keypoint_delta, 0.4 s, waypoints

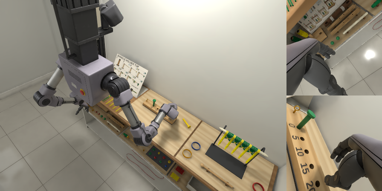R 316 1100 979, 24 93 29, -2 -29 96, 42, tips 15 18 124, 23 76 126, 5 76 125, -11 40 66, -27 37 60. L -485 1282 1076, -29 92 -26, -62 -39 -68, 96, tips 15 12 123, 26 -105 124, 5 -106 125, -16 -106 122, -40 -102 103. Base. Camera 2012, 5 69 72, 100 -7 0

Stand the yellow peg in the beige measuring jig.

R590495485424507476484519475t500500500i500500500m500500500r500500500l500500500 L500500500
